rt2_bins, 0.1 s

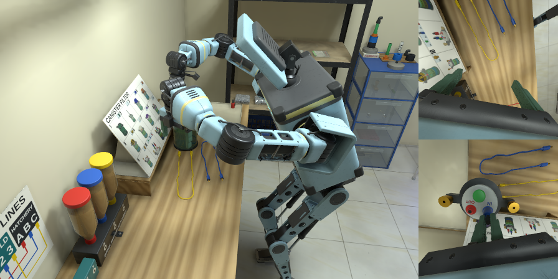R 529 -236 250, 0 0 -100, -12 99 0, 11. L 542 105 283, 0 0 -100, -73 69 0, 110. Base. Camera 511 1105 977, -7 -82 -57, -100 9 0

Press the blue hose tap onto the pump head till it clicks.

0 128 128 128 128 128 128 254 128 128 128 128 128 128 0 128 128 128
